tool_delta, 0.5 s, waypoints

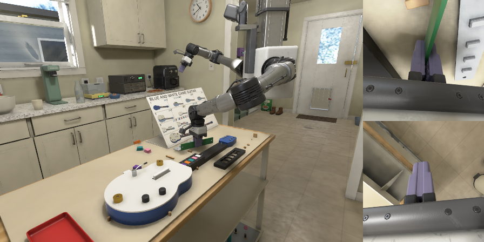R -5 38 1536, -52 85 -7, -19 -4 98, 0. L 73 401 971, 0 100 0, -45 0 89, 3. Base. Camera 436, -1 27 96, 100 3 0

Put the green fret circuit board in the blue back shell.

R500500500 L501507494485503476501 B500500500
